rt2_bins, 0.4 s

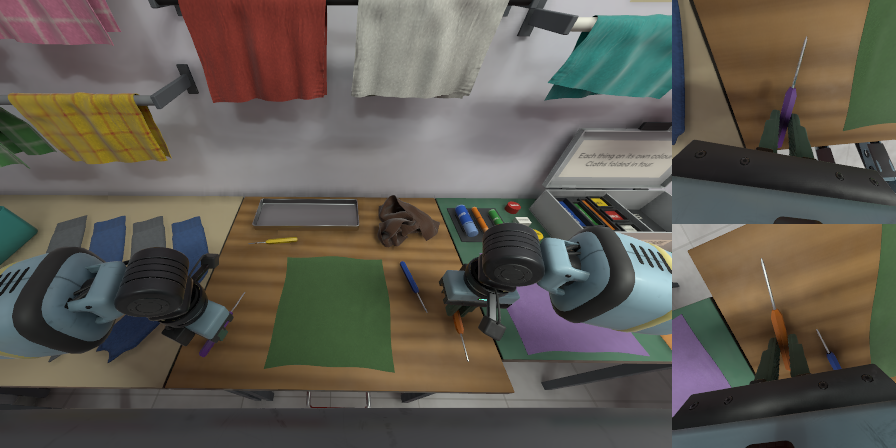R 381 -258 824, -1 -1 -100, 9 100 -1, 14. L 337 241 823, -1 0 -100, -35 -93 0, 14. Base. Head 0 48. Camera 192 0 1310, 67 0 -74, 0 -100 0

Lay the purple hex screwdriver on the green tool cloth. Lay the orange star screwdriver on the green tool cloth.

0 130 131 132 128 128 121 233 132 122 130 128 128 118 233 128 128 128 128 128
